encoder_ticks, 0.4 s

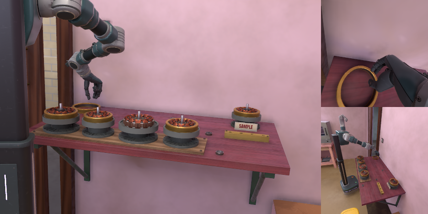R joints 63 31 -90 68 34 -71 101, 652 -220 71, -1 1 -100, 67 -74 -1, 23, tips 15 27 124, 23 66 125, 6 66 125, -10 40 66, -21 39 59. Torso joints 846. Base. Camera -1195 -323 478, 96 -14 -24, -13 -99 4
2766,2405,1025,2817,2439,1235,3199,23,15,27,124,23,66,125,6,66,125,-10,40,66,-21,39,59,846,0,0,2048

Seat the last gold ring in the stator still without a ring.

2753,2354,1043,2669,2449,1264,3194,23,15,28,124,23,66,125,6,66,125,-10,40,66,-21,39,59,846,0,0,2048
